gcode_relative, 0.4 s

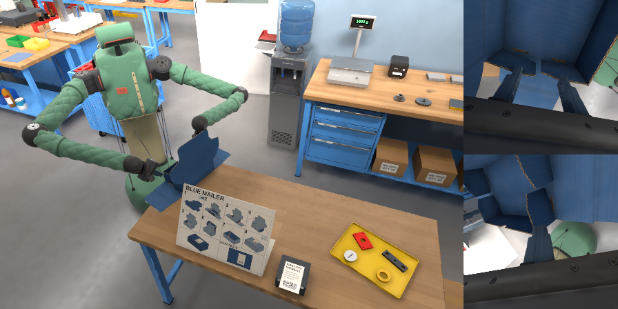R 787 39 104, -30 54 -79, 39 -68 -62, 0. L 690 311 85, 0 0 -100, -86 -52 0, 57. Base. Camera 2010 26 1212, -72 25 -65, 36 93 -4

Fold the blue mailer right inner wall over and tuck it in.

T1 G91 G1 X49.8 Y-79.4 Z-14.3 A8.6 B5.0 C0.4 S0.4
T2 G91 G1 X0.2 Y-0.2 Z-0.1 A0.0 B0.0 C0.0 S58.0
